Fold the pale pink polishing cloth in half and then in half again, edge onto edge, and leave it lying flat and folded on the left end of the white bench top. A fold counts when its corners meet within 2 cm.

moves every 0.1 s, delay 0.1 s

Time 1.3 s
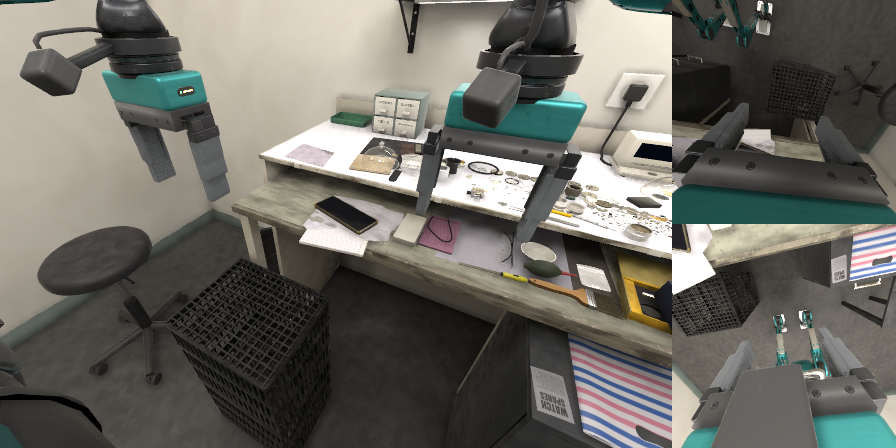C536 R537543313500600500588500452094e590498262 L452541331500600500412500548094e391494290

hold
L500500501
L499501504501501499500
L496503510503502498500
L493505516505503498500e495508499
L491506522507505498500e495508498
L489508527509507497500e493514499
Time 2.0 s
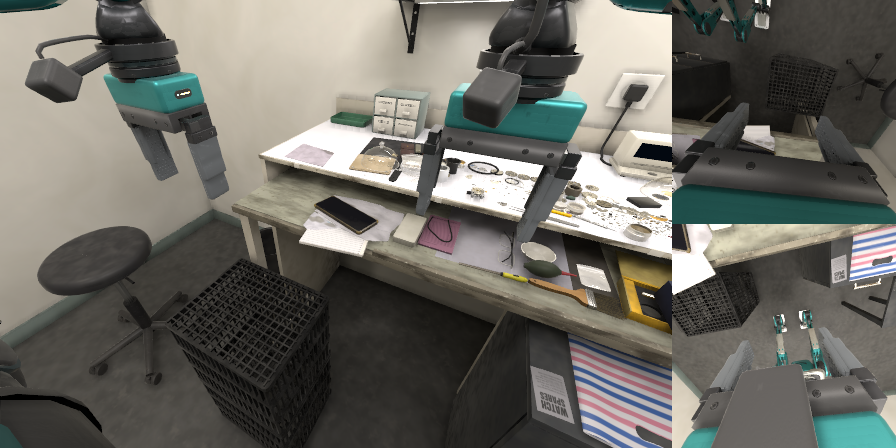C536 R537543313500600500588500452094e590498262 L450543336503600506414499551094e389498290

L486511533511508497500e492519500
L484514538512510499500e492521501
L483516541514512501500e493524503
L482519543515514503500e494528505
L482521545516516505500e496528506
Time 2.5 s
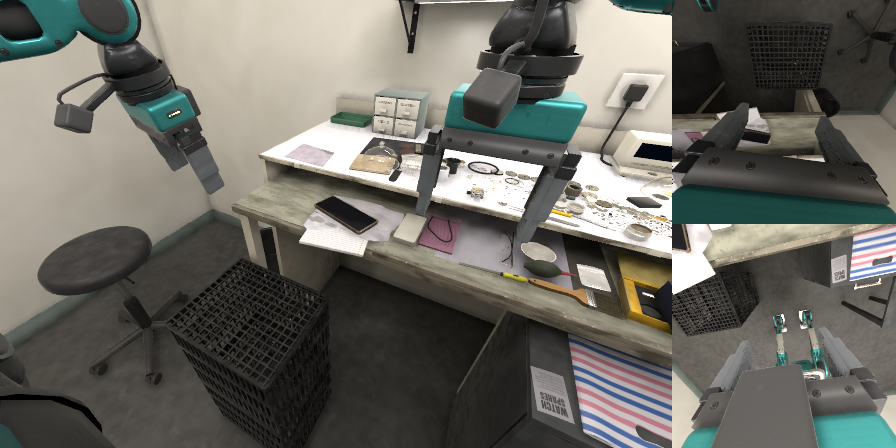C536 R537543313500600500588500452094e590498262 L442550356508596526425488566094e385511291

L485524547517518508500e498529508
L489525547517521512500e501530512
L493525547517523516500e504529515
L499524546518525519500
Re500501500 L507521545518527522500e511525518
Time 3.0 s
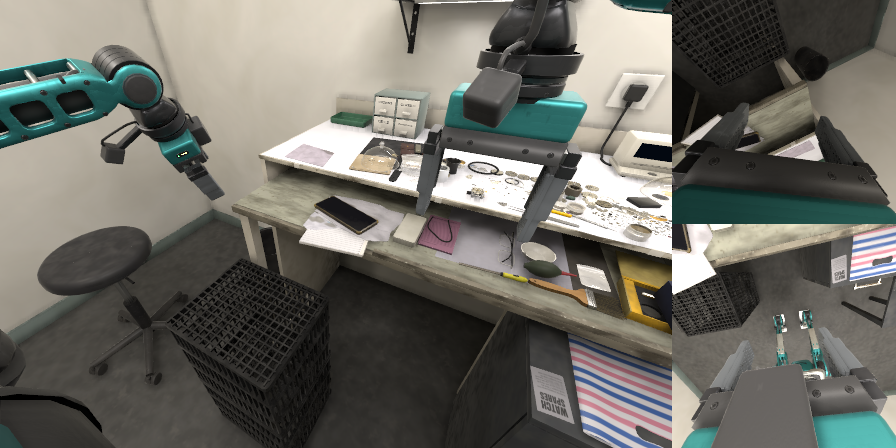C536 R537543313500600500588500452094e590498262 L436563382505585552461454580094e387526298

L515518543518529526500e514524521
L524512543519532529500e518519524
L530509539518532531500e519517522
L535502535519531532500e521513522
L540498530519530533500e521507521
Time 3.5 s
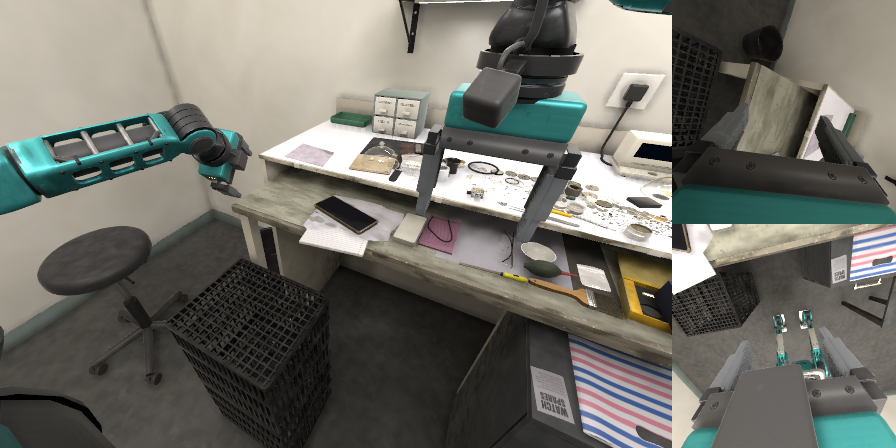C536 R537543313500600500588500452094e590498262 L447571404503565576537429560094e397537310

L544493526520529534500e521502520
L545489521519527533500e522502519
L544487516518525532500e521500517
L542487512518523530500e519496515
L539487509517520527500e516495512
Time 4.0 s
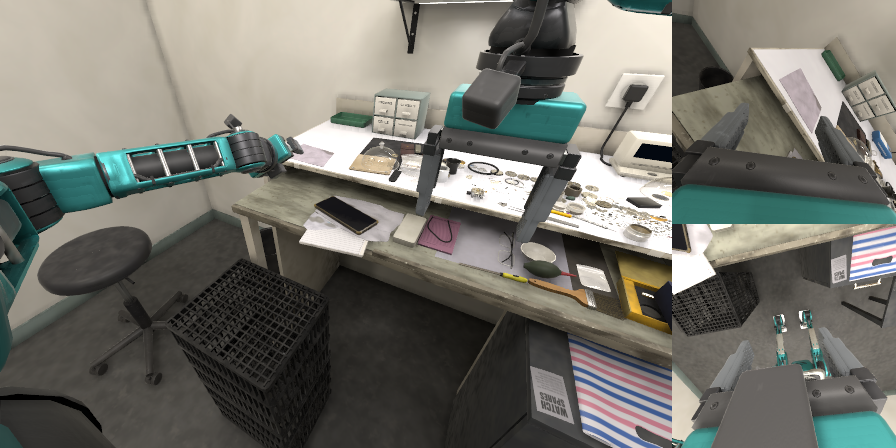C536 R537543313500600500588500452094e590498262 L471566416514540591592460503094e408537320

L534488506514516523500e516496511
L528490503512513520500e512494508
L521492502510510516500
L515494501507507510500
L509497500504504505500
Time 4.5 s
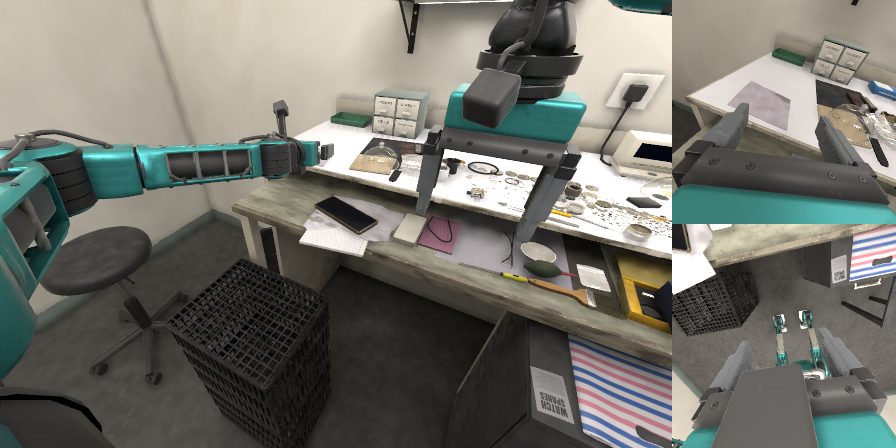C536 R537543313500600500588500452094e590498262 L487561419526525593596501473094e415535324

L503499500501502502500
L500500500
hold
hold
L502504506500500500460
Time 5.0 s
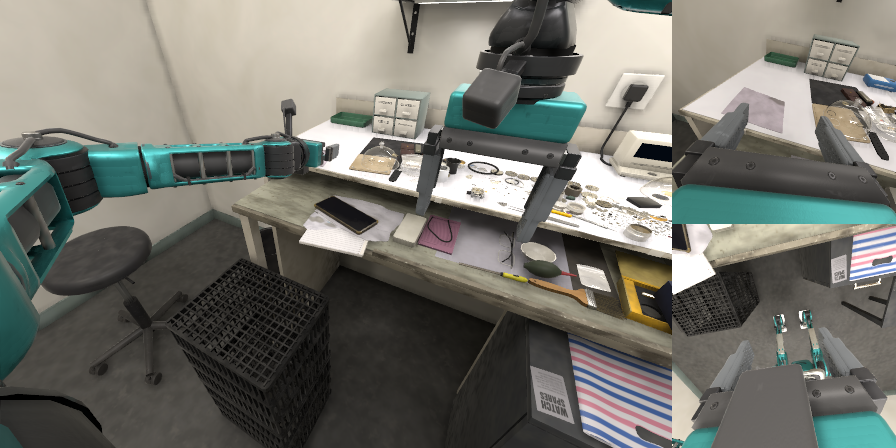C536 R537543313500600500588500452094e590498262 L489560418527524593595504471094e415535324

L504508512500500500460
L506510515500500500460
L506509514500500500460
L505509514500500500460
L505510514500500500460
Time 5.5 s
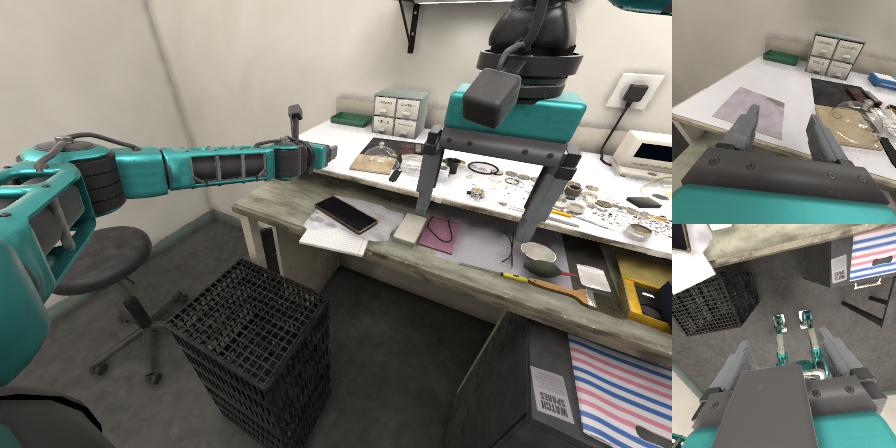C536 R537543313500600500588500452094e590498262 L491565426527524593596505471058e422537327

L506510514500500500460
L505509514
L505509514
L505510513
L504511511
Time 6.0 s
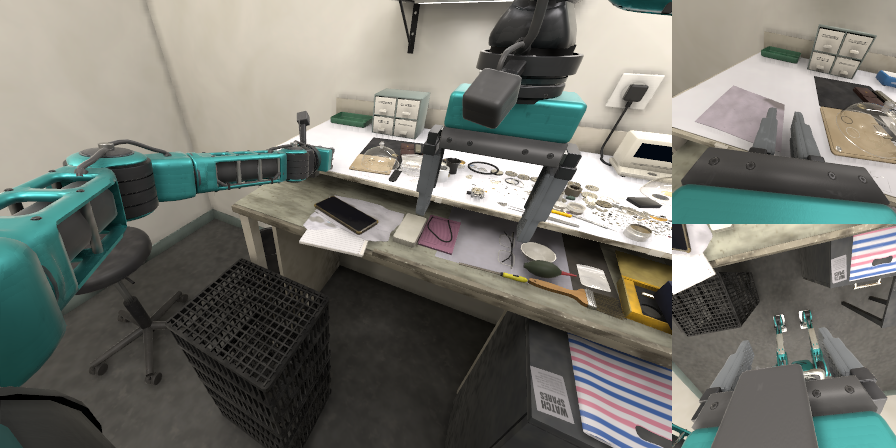C536 R537543313500600500588500452094e590498262 L494571434527524593595505471018e430541330

L502512508
L501511505
L501508502
hold
hold
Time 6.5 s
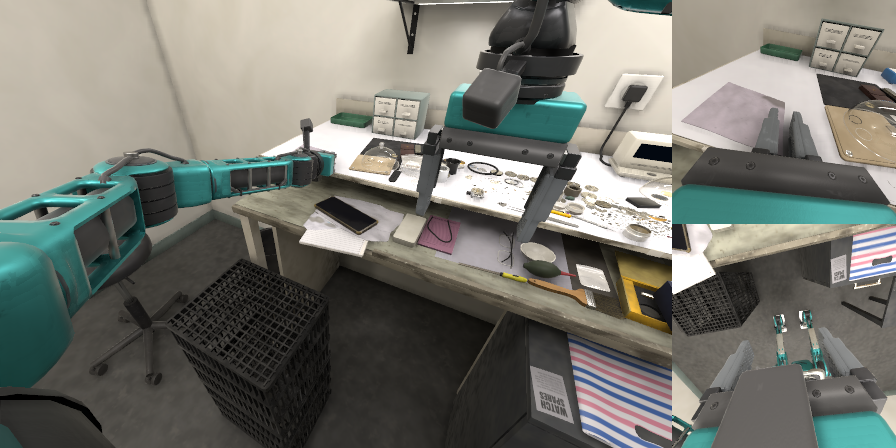C536 R537543313500600500588500452094e590498262 L495574437527523593596505471019e434543331

L500506500499501500497
L500505500499501500496
hold
L501505500499500500497
hold
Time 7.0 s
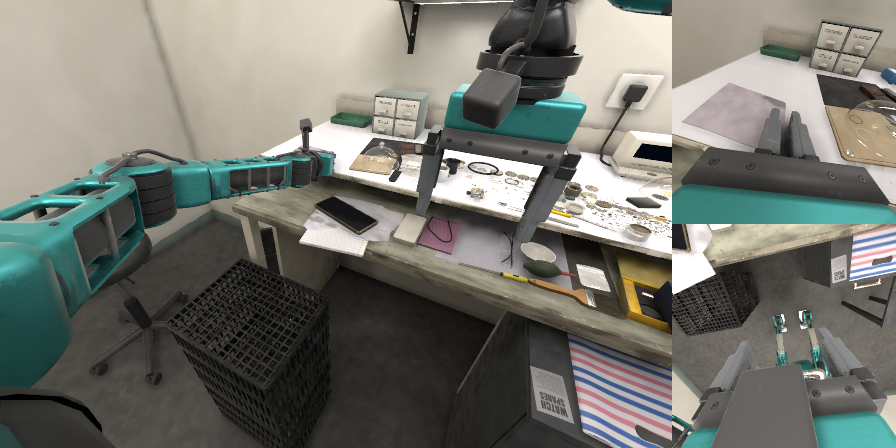C536 R537543313500600500588500452094e590498262 L495574437527523593596505471012e434543331

L502505500499500500497
hold
L502505499498501500497
hold
hold
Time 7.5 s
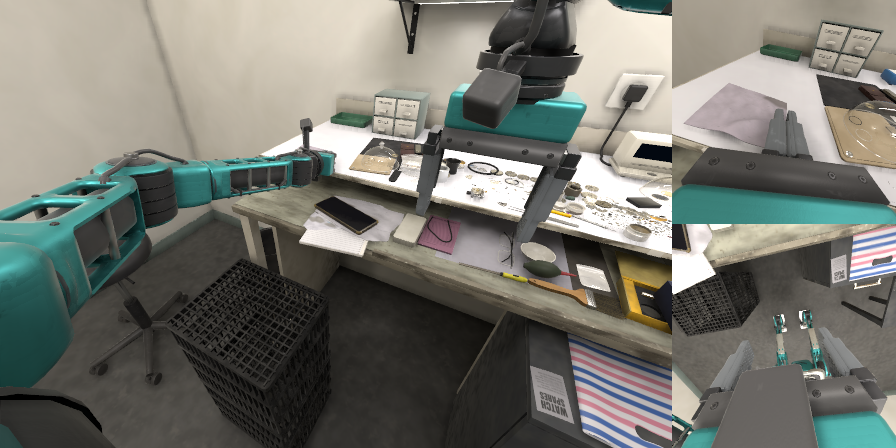C536 R537543313500600500588500452094e590498262 L495574437528523593595504471005e434543331

L504499497499500499500
L508492494498500498500
L510487493498500497500
L510484493499499497497
L513486491499499496500
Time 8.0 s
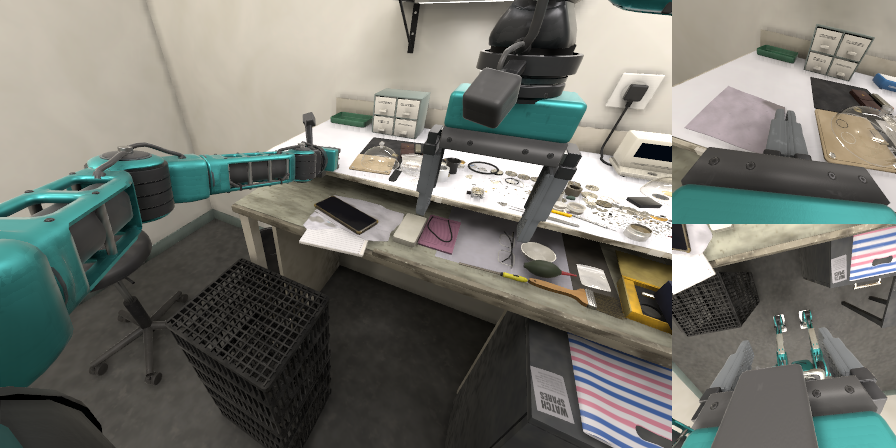C536 R537543313500600500588500452094e590498262 L499569434528524593596500471003e433541331

L516486490498499494500
L517488489498499494500
L516490489498500495500e503494502
L510494493499500497500
L505497497500500498508
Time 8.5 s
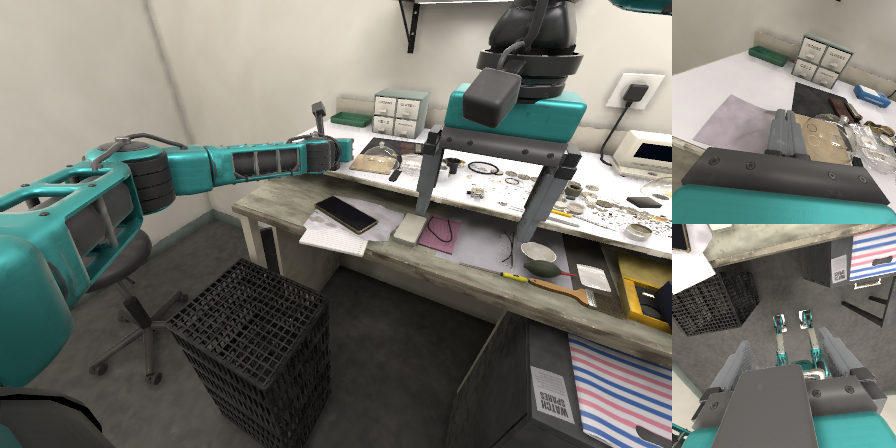C536 R537543313500600500588500452094e590498262 L506563428529524593596490472001e434538331

hold
hold
hold
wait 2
L488499505496498488500
L476498510493497475500
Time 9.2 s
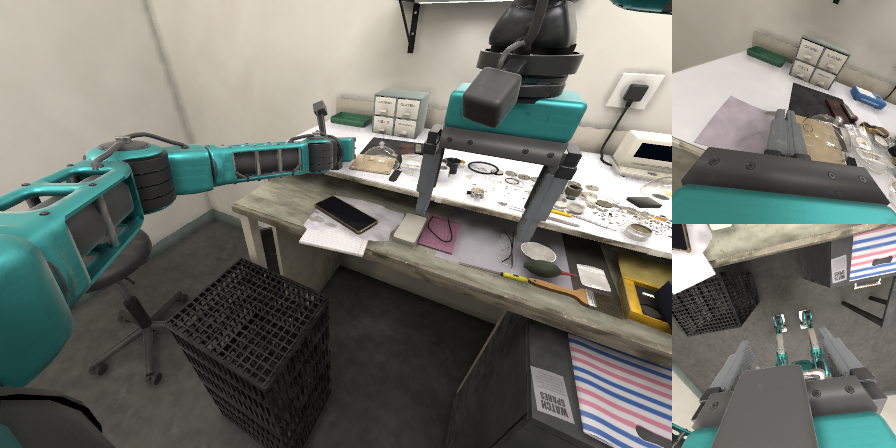C536 R537543313500600500588500452094e589498262 L507563428530524592595487472002e433539331

L471498512492497471500
L472499511493497471500
L473501511494496471500
L473505511494496473500
L475508510495495477500
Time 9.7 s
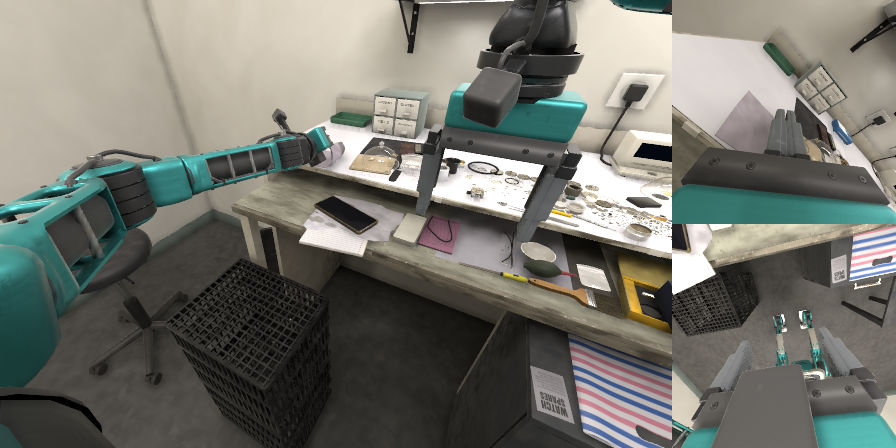C536 R537543313500600500588500452094e590498262 L491562435536519592575436484002e425546327

L477510509496495481500
L481512508498495487500
L484513507499496493500
L488513505500497498500
L491511503500498501500
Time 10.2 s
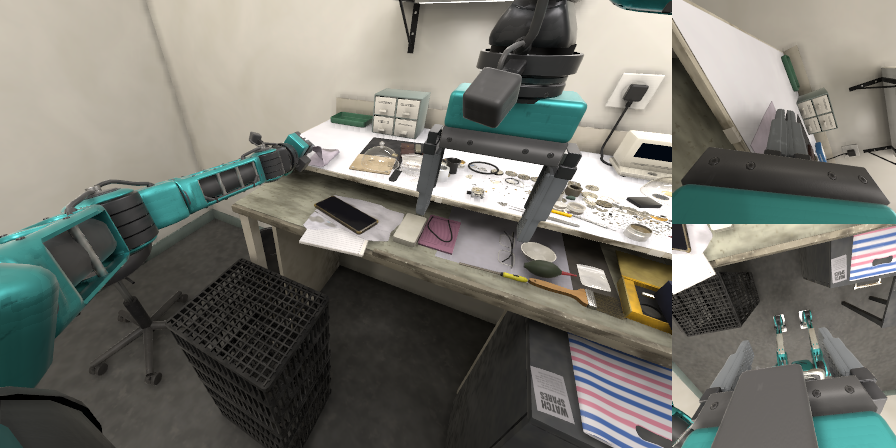C536 R537543313500600500588500452094e590498262 L480569439533515593556418493002e425554325

L496507502500498501500
L499501501500499500500
hold
hold
L500500500500500500513
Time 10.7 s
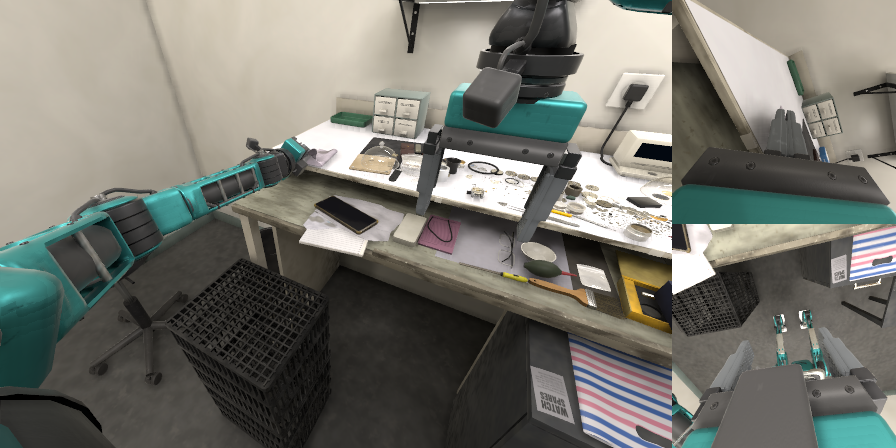C536 R537543313500600500588500452094e590498262 L479571440531515594557418494002e426555324

hold
hold
hold
hold
hold
L500498500
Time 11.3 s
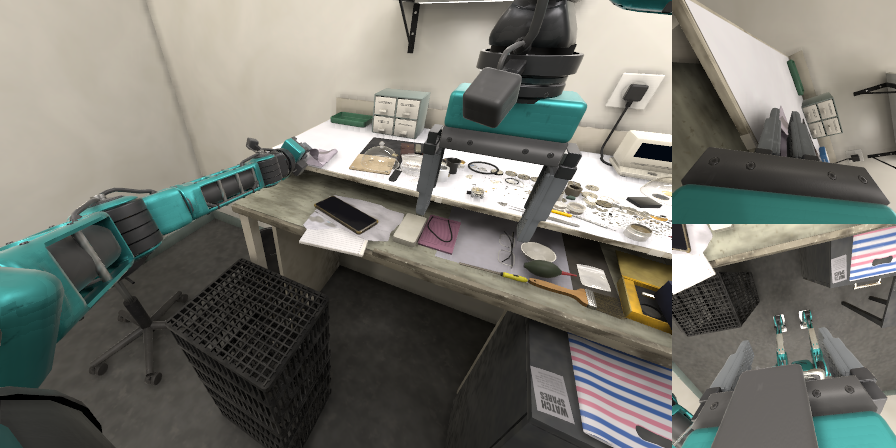C536 R537543313500600500588500452094e590498262 L479571440531515594557418494015e426555324

L495496501500498500500
L488493502500494500500
L485490502500491505500
L487488500500491512500
L494486496500493521500
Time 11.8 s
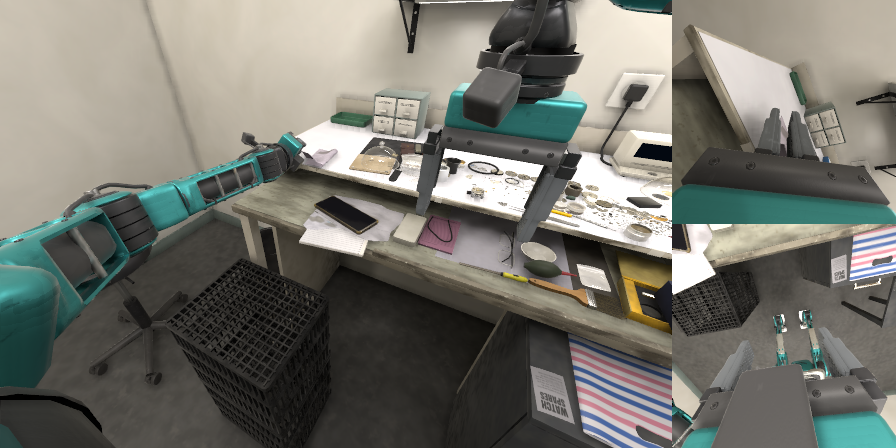C536 R537543313500600500588500452094e590498262 L473567440518517597564423501015e424552325

L502485492498496530500
L513489486495496534500
L524496480491495534500
L533502476488494531500
L535504474486492526500
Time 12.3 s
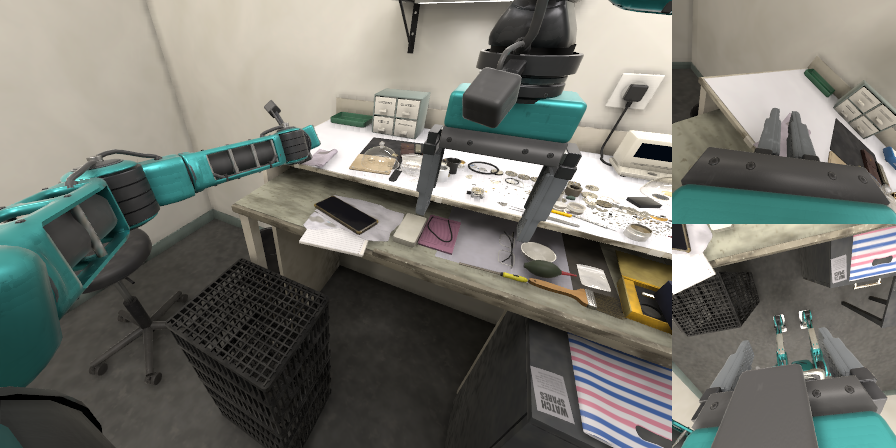C536 R537543313500600500588500452094e590498262 L482562432495533594595474514015e431542330

L533505474487492519500
L529505477489492512500
L522505483492493507500
L514503489495496503500
L507502494497498501500
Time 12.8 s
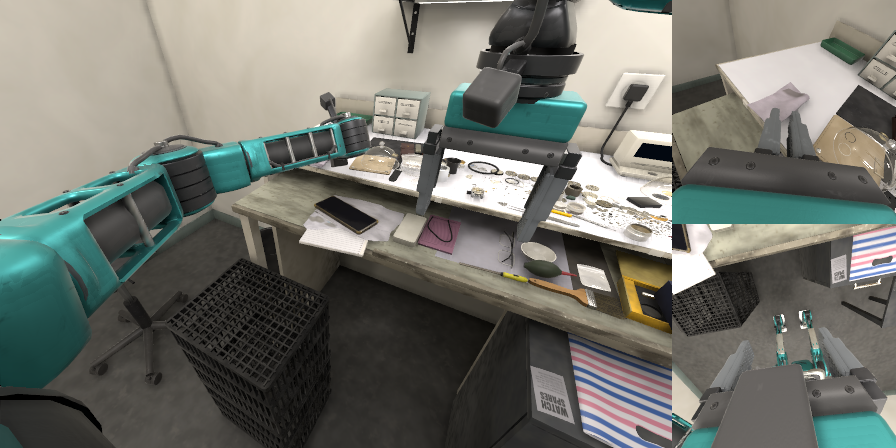C536 R537543313500600500588500452094e589498262 L495565421475546585596499529015e448540333

L503500498
L502500500
hold
L500500500500500500500
hold
L500500500500500500527
L497502509500499500500
L492506523
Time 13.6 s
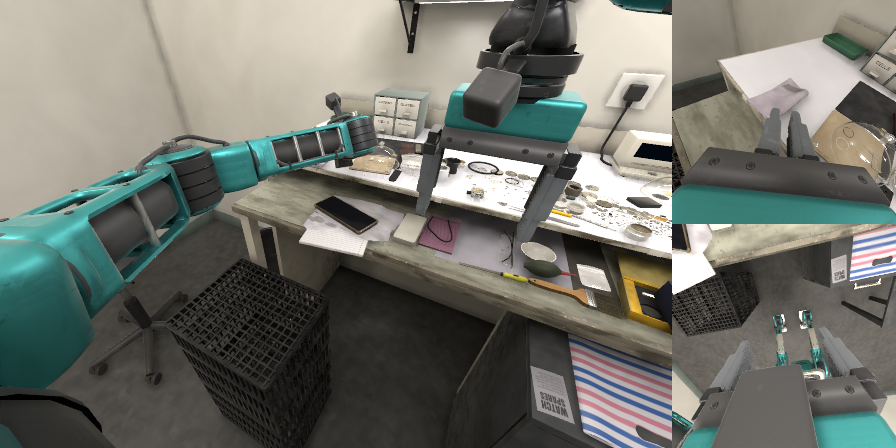C536 R537543313500600500588500452094e590498262 L496565421474547584596500530015e450540333

L489509532500498500500
L488509533
L490510527500499500500
L493512519
L497513512
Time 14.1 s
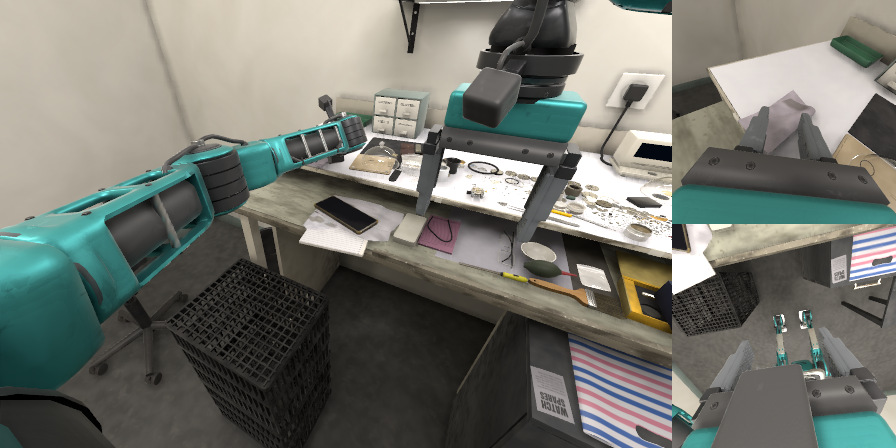C536 R537543313500600500588500452094e590498262 L490570436471547583594500533042e462540332

L498512506
L499508502
hold
L501503500500505500500
L503503500502513501500
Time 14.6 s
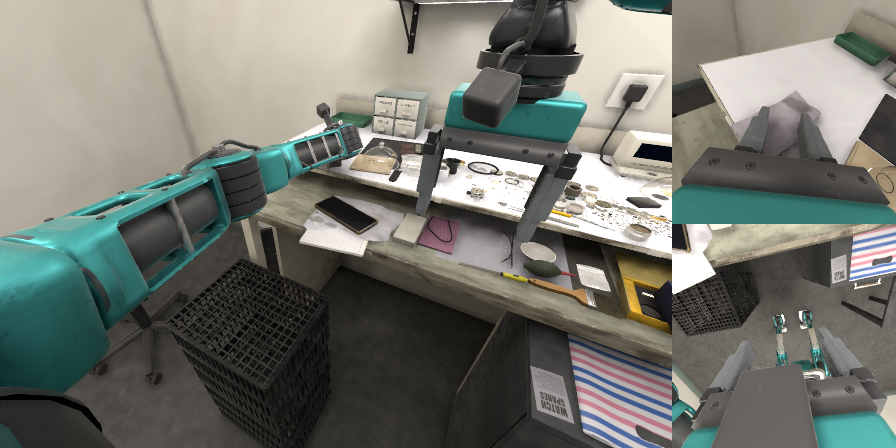C536 R537543313500600500588500452094e589498262 L490574439472547584595500531042e462542332

L503503499503519501500
L503503498503521500500
L503503498502521500500
L504503498502521500500
L504503498503521500500
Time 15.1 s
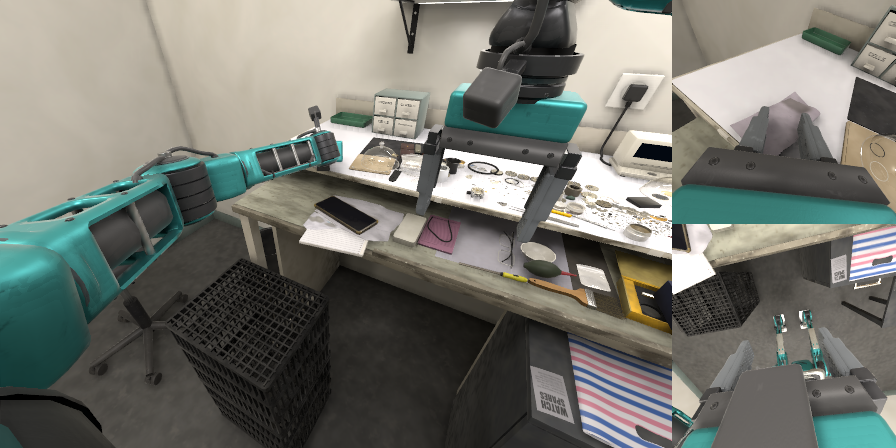C536 R537543313500600500588500452094e590498262 L491573438503541591600500497042e441544332

L504503497503521500500
L504503497502521499500e479493497
L504503497502521499500
L503503498502518499500
L502503498501513499500
